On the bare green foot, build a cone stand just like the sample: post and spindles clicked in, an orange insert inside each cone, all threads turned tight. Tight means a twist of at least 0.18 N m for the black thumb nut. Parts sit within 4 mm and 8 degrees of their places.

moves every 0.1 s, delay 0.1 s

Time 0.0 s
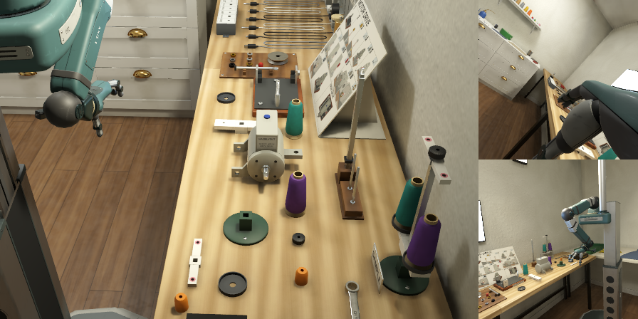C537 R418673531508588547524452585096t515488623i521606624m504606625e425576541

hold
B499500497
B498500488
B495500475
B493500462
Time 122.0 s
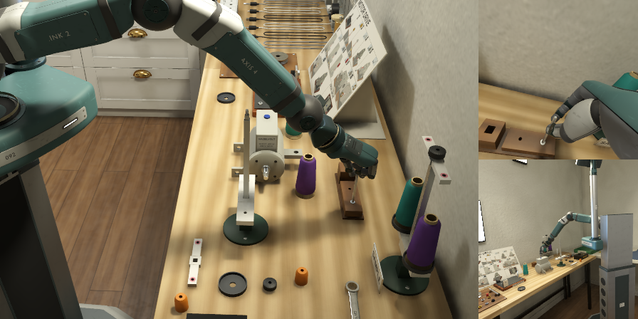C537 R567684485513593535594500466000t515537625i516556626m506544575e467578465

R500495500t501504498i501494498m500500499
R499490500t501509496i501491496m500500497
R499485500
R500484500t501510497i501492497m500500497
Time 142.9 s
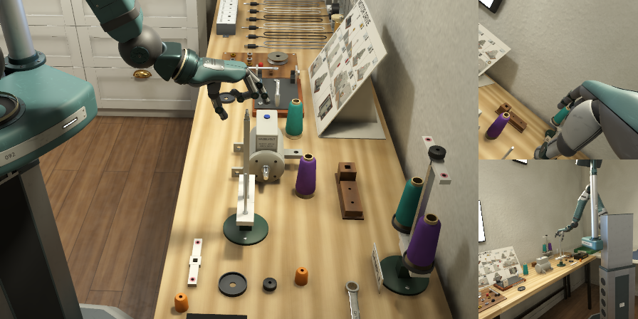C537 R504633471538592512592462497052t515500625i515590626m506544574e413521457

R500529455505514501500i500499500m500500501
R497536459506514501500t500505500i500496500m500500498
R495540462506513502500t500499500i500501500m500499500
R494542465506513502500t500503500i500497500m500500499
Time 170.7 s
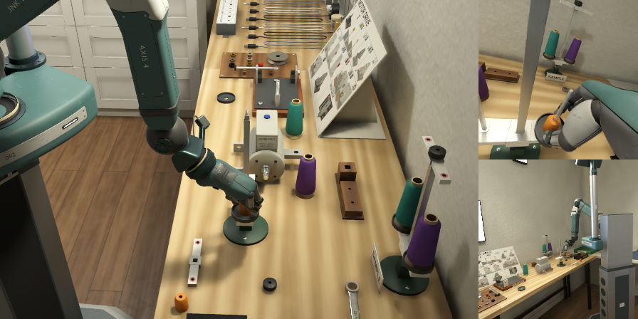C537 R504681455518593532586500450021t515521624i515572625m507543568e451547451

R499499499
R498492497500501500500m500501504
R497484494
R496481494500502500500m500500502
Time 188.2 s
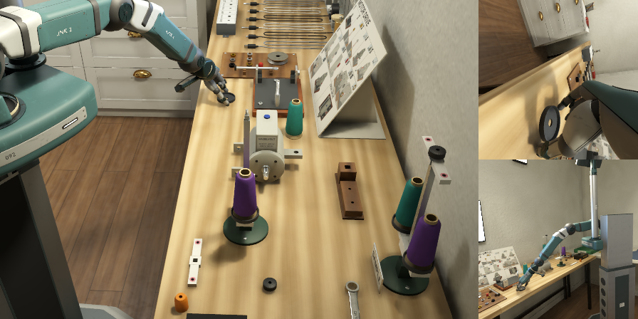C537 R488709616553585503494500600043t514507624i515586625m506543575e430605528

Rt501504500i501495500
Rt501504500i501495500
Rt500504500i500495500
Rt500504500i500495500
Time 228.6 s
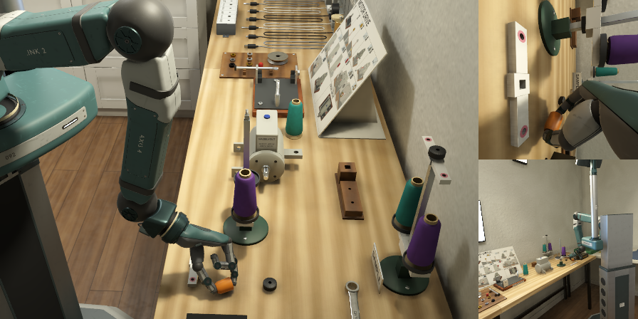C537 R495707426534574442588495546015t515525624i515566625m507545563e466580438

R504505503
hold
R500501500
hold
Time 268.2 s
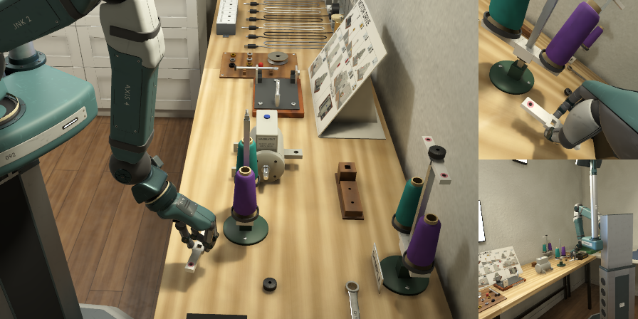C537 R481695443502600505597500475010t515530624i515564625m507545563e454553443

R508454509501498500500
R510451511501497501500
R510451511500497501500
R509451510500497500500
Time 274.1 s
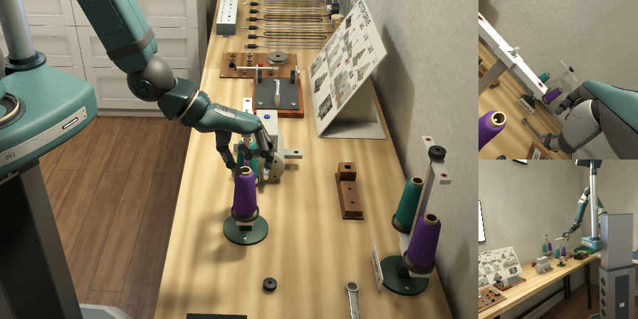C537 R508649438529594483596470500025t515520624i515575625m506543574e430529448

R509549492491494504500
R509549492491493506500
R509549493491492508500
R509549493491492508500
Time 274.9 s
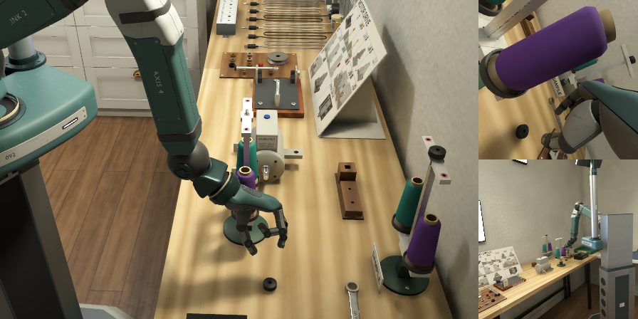C537 R515691430516592463596494527025t515520624i515575625m506543574e459560442

R503529496495495503500
R501515498497497501500
R500505499
hold
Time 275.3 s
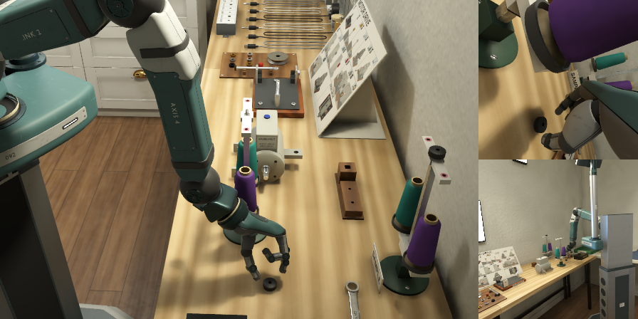C537 R517702429515590459594500534025t515520624i515575625m506543574e462567441

hold
R500507499
R500515498
R501518498
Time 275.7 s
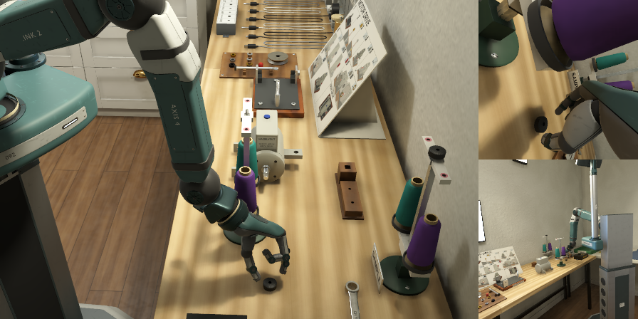C537 R516704428515590459594500533025t515520624i515575625m506543574e463570441

R501514498
R500508499
hold
hold
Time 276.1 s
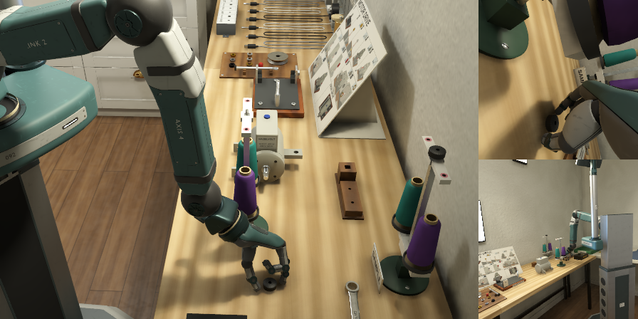C537 R517709428514590458594500533025t515520624i515575625m506543574e464574440

Rt500505500i500496500
hold
Ri500496500
Rt500504500i500496500
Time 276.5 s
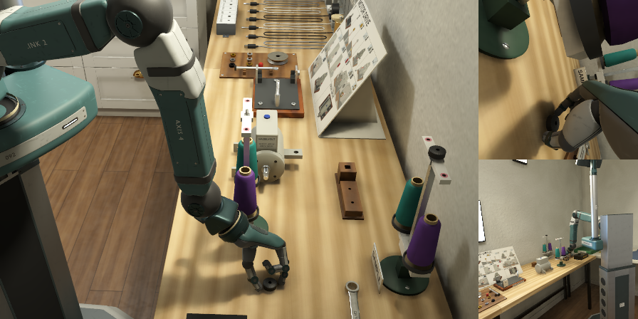C537 R517709428515590458594500533018t515524624i515571625m506543574e464574440

Ri500496500
Rt500503500i500496500
Rt500503500i500496500
Rt500503500i500496500
Rt500502500i500498500
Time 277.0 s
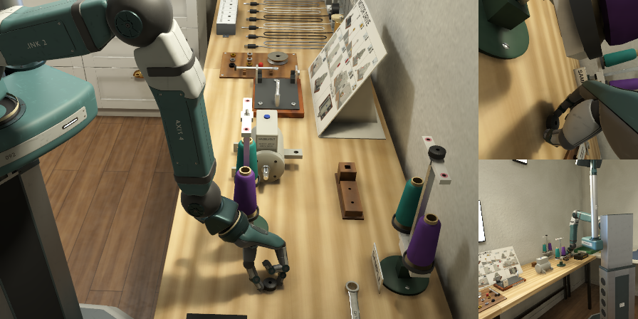C537 R517709428515590458594500533014t515527624i515567626m506543574e464574440

Rt501506498i501494498m500500497
Rt501509497i501491497
R500497499m500500497
R500494499t501510498i501491498m500500497
R500488500m500500497
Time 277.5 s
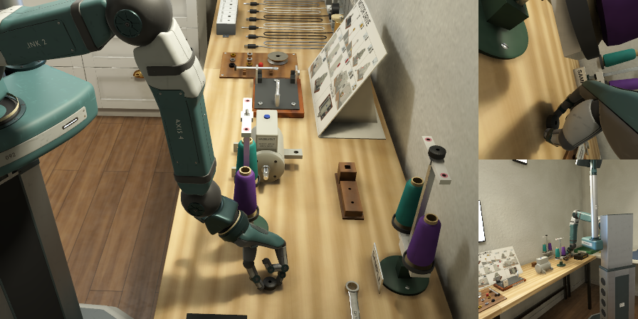C537 R517707427515590458594500533012t515528624i515566625m506543571e464573440

R500482500t501508499i501493499m500500497
R500479500t500504499i500496499m500500497
R499481500t500503499i500496499m500500497
R500489500m500501498
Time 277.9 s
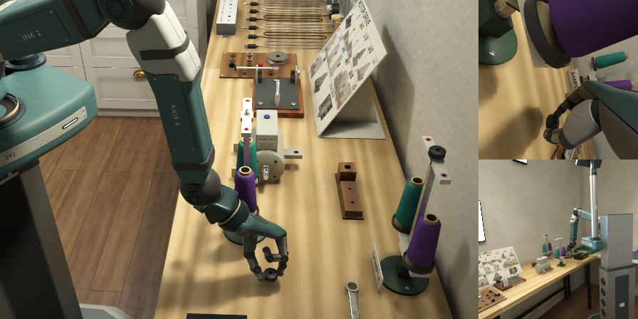C537 R517700428515590458594500533013t515527624i515567625m506544567e461565441

R500496499
Ri501497499
hold
R500497500
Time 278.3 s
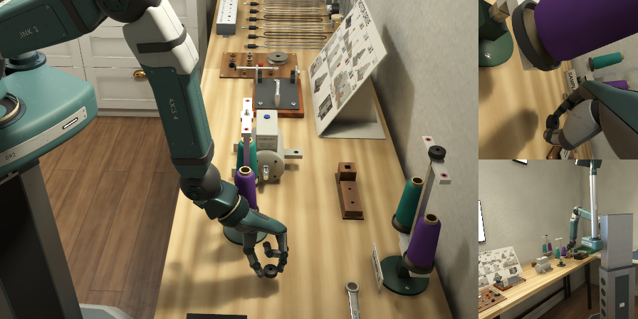C537 R517699427514590458594500533013t515527624i516567625m506544566e461565441

R500484500
R500469501
R499456502
R499448503
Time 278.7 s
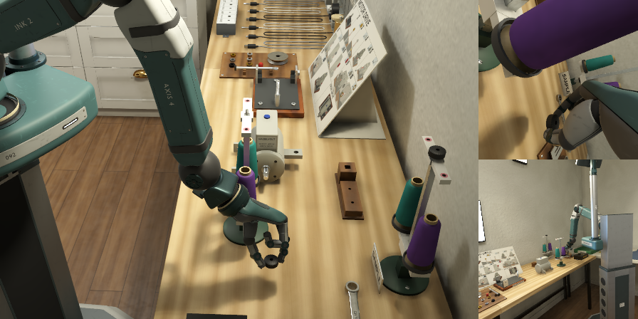C537 R517687428515590458594500533013t515527624i516567625m506544566e455555442

R499445505500499500500i500496500m500500501
R499444507t500506499i500495499
R499444510500498501500i500493499m500500499
R498445512500497501500t501507499i501492498m500500498
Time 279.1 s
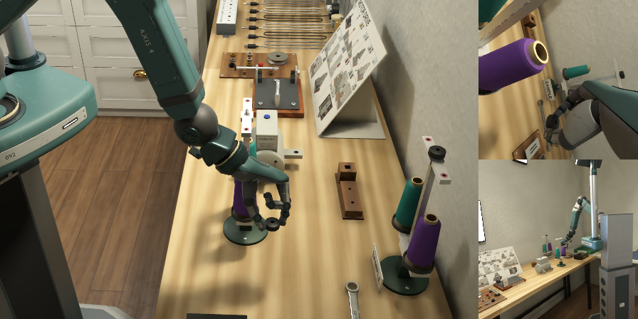C537 R516663431516590459594500535013t515528624i515567625m506544566e440537446

R498446514500497500500t501508498i501491498m500500497
R498447516500497500500t501510498
R497449520500496500500m500501499
R495452526500495501500i502491498m500501499
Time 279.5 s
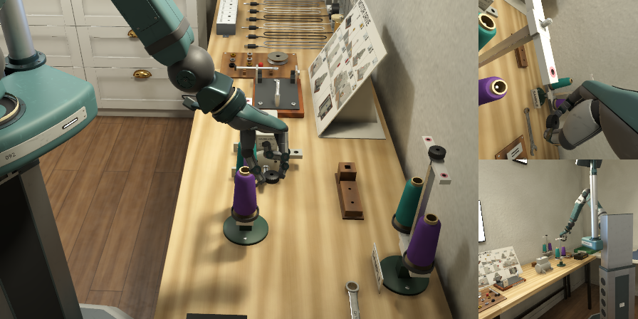C537 R515641438518590460592500540012t515528624i515566625m506545563e423525451

R491460534500493501500
R488468542500491500500
R485480548500489500500
R483490550500489500500
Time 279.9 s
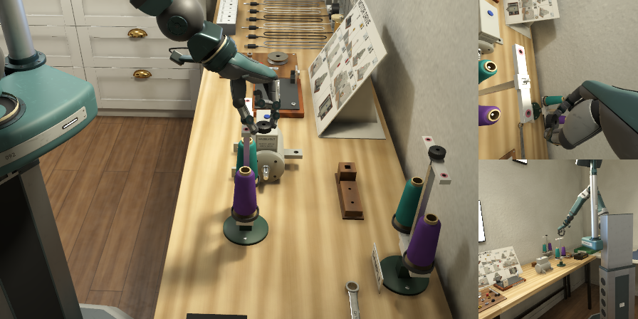C537 R510627455523590462586500552013t515528624i516566625m506545563e409520456

R484500544500490500500
R487505535500492500500
R493506521500495501500
R498502509
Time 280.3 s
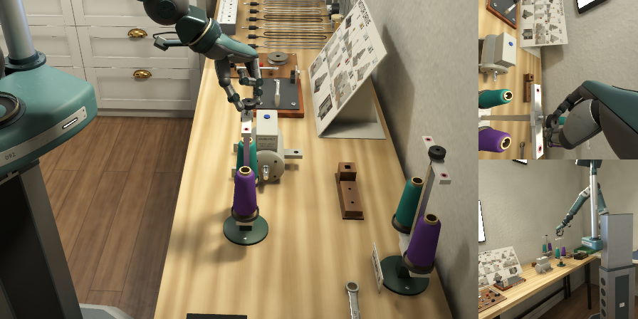C537 R505627468527590465579501562013t515528624i516566625m506545563e405519458

R500500503501500500500
hold
hold
R500503501
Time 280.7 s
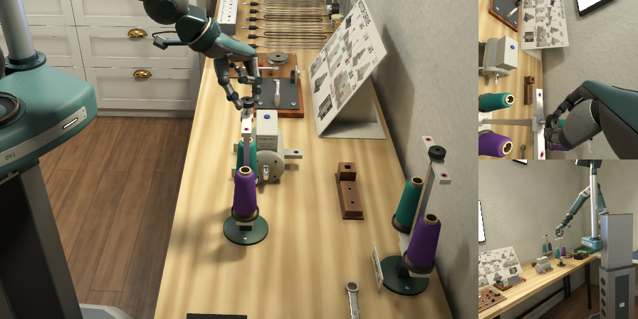C537 R505627469527590465579500561013t515528624i516566625m506545563e405519458

R499506501500500499500
R499507500
R499506500
R500506500
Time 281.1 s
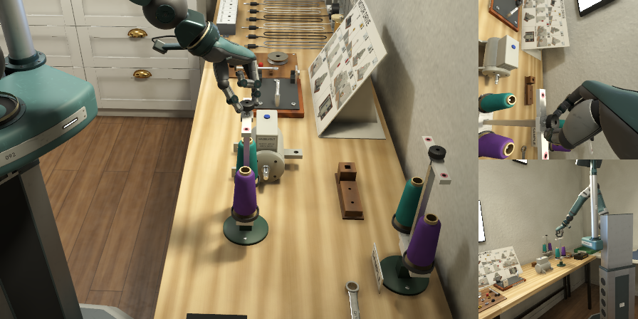C537 R504630469528590465579499562013t515528624i516566625m506545563e407519459

R500505500
R500503500
hold
hold
R501501499505506503500
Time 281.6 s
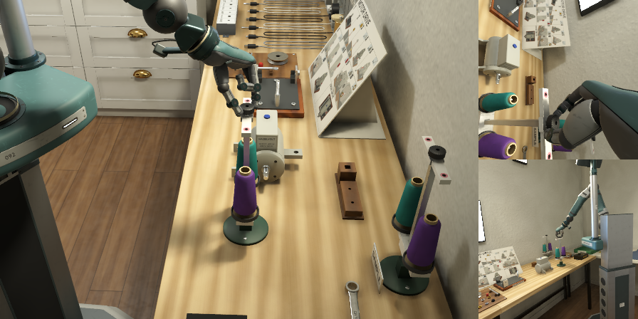C537 R504631469528590465579499562013t514528624i516566625m506545563e408519459

R502500499510512506500
R502500498511515507500t503510498i500491498
R502500498511515506500
R501500498511515505500
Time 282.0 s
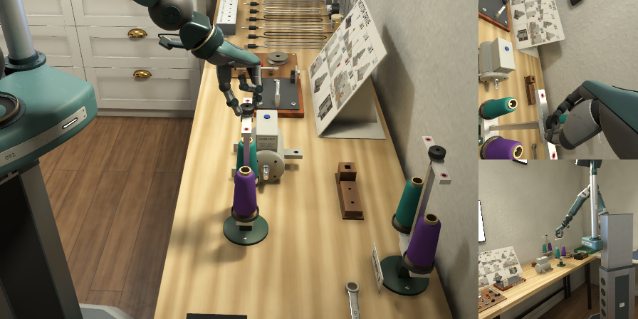C537 R505631469515595474588499548013t514528624i516565625m506545563e409520458

R501500498511516505500
R501501498512516504500
R501501498511516503500
R501501497511516502500
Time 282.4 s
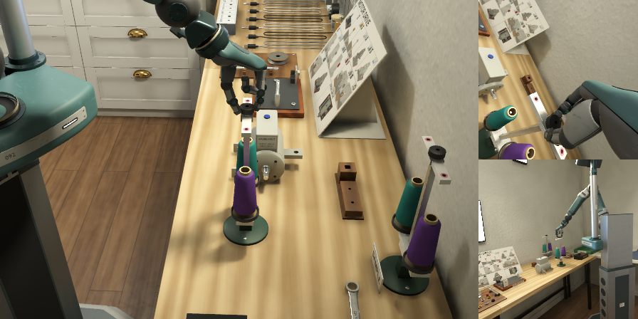C537 R505631469504599488597499526012t514528624i515566625m506545563e410520458

R501501497511515502500
R500501498507510501500
hold
hold
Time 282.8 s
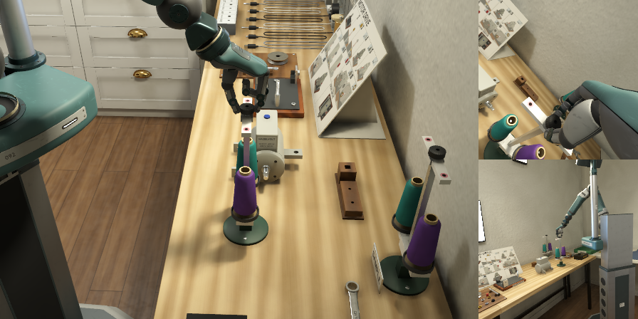C537 R505631469501600500600499508012t515528624i515566625m506545563e410520458

Rt502507498i501493498
Rt501502500i501498500
Rt500499500i500501500
Rt500497500i500503500
Rt500495500i500505500
Rt500489500i500510500m500499505
Rt500492500i500508500m500498507
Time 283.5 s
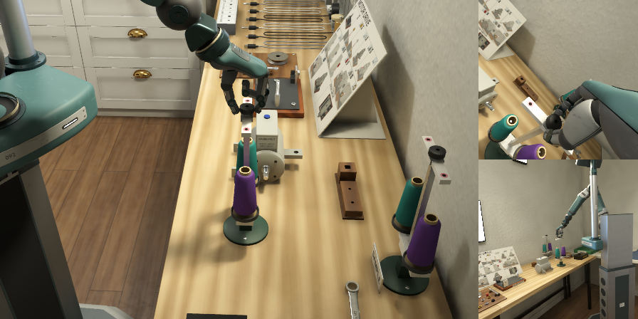C537 R505631469501600500600499508019t515524624i515570625m506545563e410520458

Ri500504500m500498507
Rm500500506
Rm500500505
R500500501500500499500
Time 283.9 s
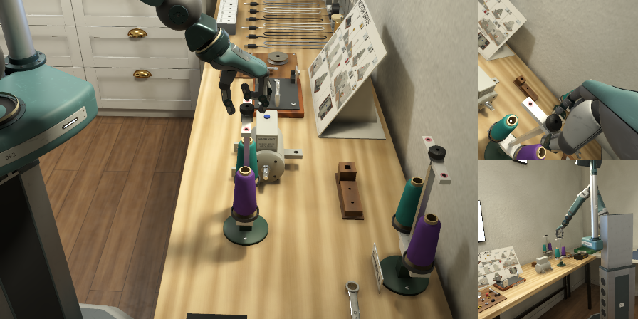C537 R505631469501600500600499509027t515518624i515576625m506543571e410520458

R498501503501499493500
R496502506501499488500
R495502508501498485500
R495503507502499485500
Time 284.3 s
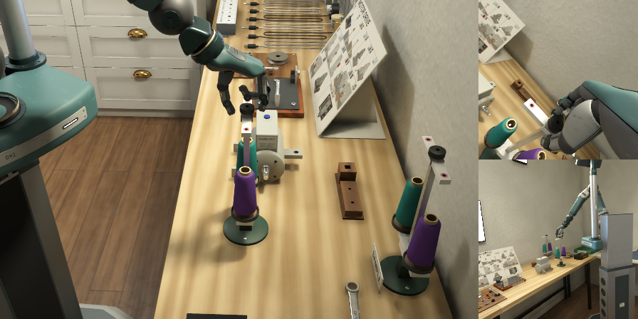C537 R504632471513599501599487510028t515517624i515576625m506543574e408519458

R493502499501501490500
R490501490500502497500
R485500483500504500500
R481500480500505500500
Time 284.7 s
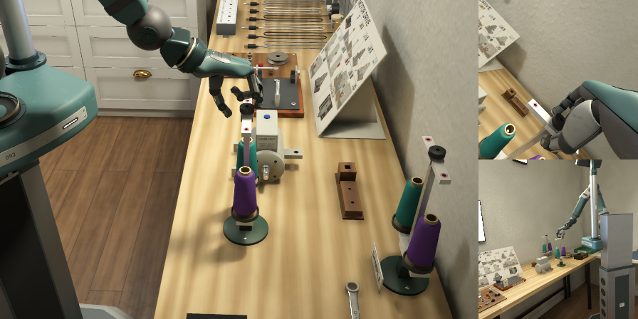C537 R501632469524597502597476508029t515517624i515578626m506543574e406519457

R478501483500504500500
R477500491i501489499
R485500504500499501500i501490499
R498500514500496501500i500497500
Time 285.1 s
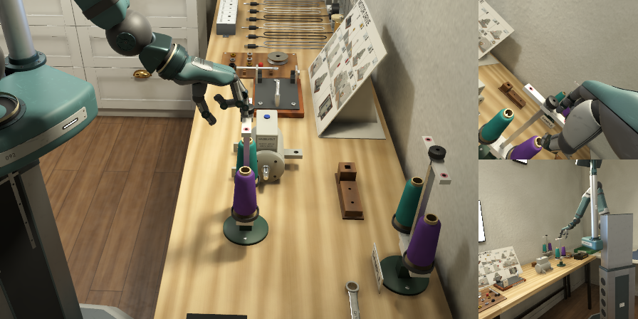C537 R492632465524597501597476504027t515517624i515575625m506543574e400517456

R511501520500495500500i500501500
R518500522500494500500
R522501518i500509501
R524502510i499514502
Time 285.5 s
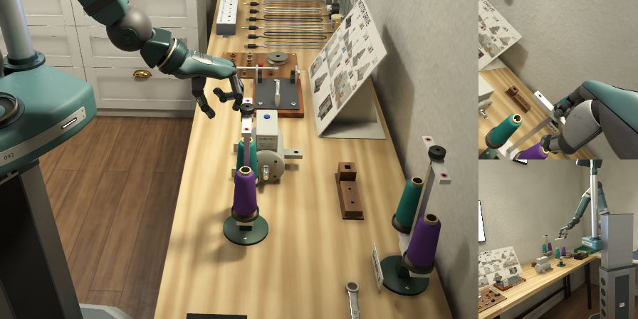C537 R496632472524597503596476511022t515517624i516565623m506543574e405518458

R515501496500501500500i499514502
R502499485500503500500i500504501
R489499480500505500500i500498500
R483500478500506500500
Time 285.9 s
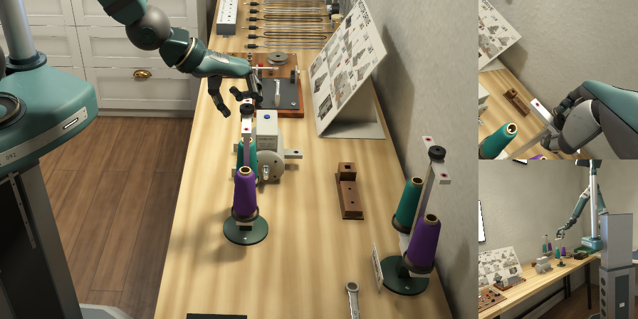C537 R501632469524597502597476508030t515517624i515580626m506543574e406519457

R479501483500504500500i500493499
R478500491i500488499
R485500504500499500500i501489499
R498500514500496500500i500496500
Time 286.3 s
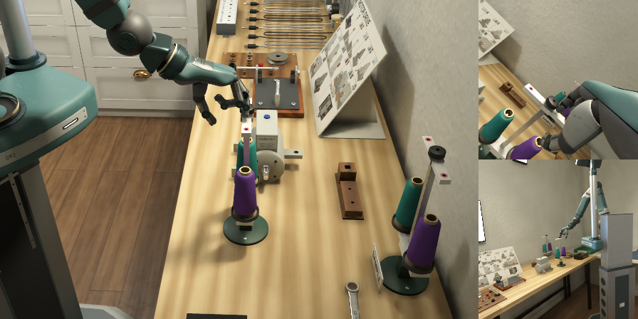C537 R493632465525597501597475504027t515517624i515575625m506543574e400518456

R510501520500495500500i500501500
R517500521500495500500i500503501
R522501518500496500500i500510502
R524501510i499514502
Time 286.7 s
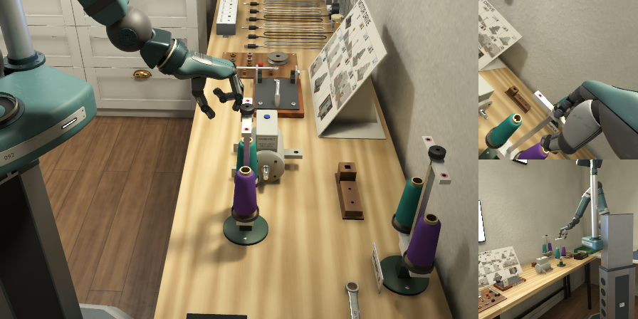C537 R496632471525597503596475510022t515517624i516564623m506543574e405518458

R516501496500501501500i499516502
R502500485500503500500i500504500
R489499480500505500500i500499500
R483500479500505500500i500496499
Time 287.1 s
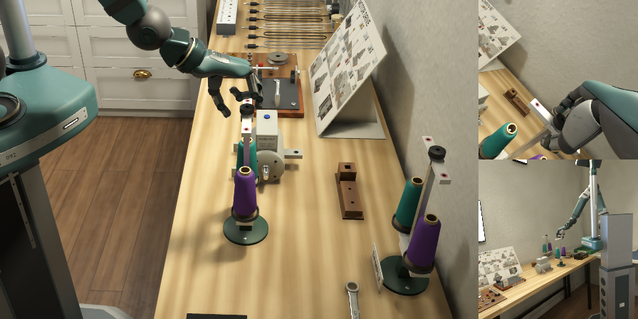C537 R501632469524597502597476508030t515517624i515581626m506543574e406519457

R480501483500504500500
R478500490i500488499
R484499504500499500500i501489500
R497500515500496500500i500496500
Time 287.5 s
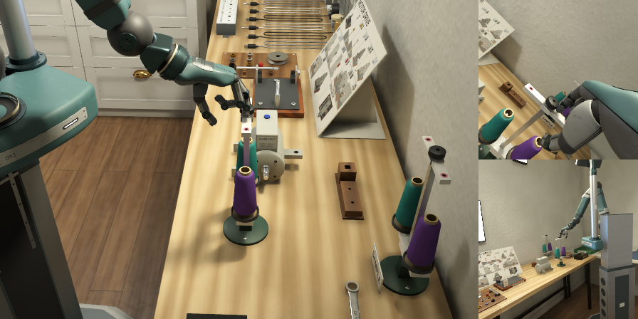C537 R493632464524597501597476504028t515517624i515576625m506543574e400518456

R510501520500495500500i500501500
R518500521500495500500
R522501517500496500500i500509501
R524501510i499514502
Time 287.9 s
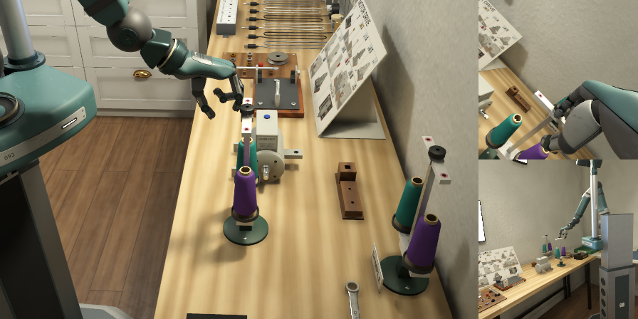C537 R496632472525597503596475511022t515517624i516565623m506543574e405518458

R516501496500501501500i499516502
R502500485500504500500i500505501
R489499480500505500500i500499500
R484500479500505500500i500496500
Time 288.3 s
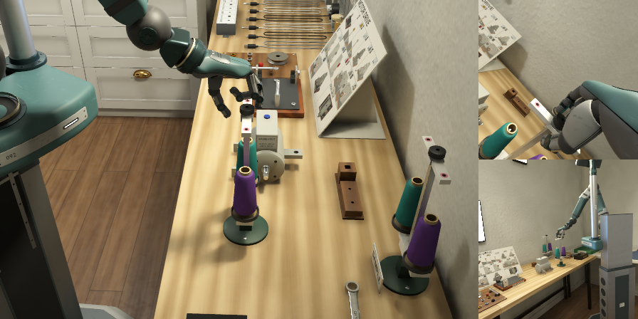C537 R501633469524597502597476508030t515517624i515581626m506543574e406519457

R488501485500504500500i500493499
Ri500488499
Ri501489499
Ri501491500
